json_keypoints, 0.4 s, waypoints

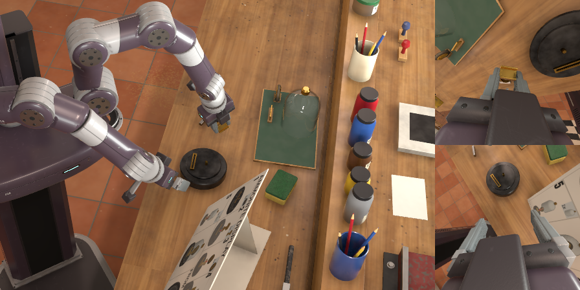R 260 295 173, -24 52 -82, 91 42 0, 94. L 118 546 107, -12 29 -95, 3 -95 -29, 32. Base. Camera 1219 -240 1604, -53 38 -76, 52 85 6
{"right": {"points": [289.2, 232.7, 271.1, 208.6, 270.9, 172.7, 312.0, 318.8, 172.5]}, "left": {"points": [132.0, 511.1, 221.1, 118.7, 520.8, 99.4, 117.0, 570.9, 114.9]}, "base": [0.0, 0.0, 0.000]}

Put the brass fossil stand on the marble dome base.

{"right": {"points": [289.2, 232.6, 271.1, 208.5, 270.8, 172.7, 312.0, 318.6, 172.5]}, "left": {"points": [124.1, 468.8, 231.3, 145.4, 498.9, 116.7, 137.7, 516.7, 121.7]}, "base": [0.2, -0.2, 0.000]}
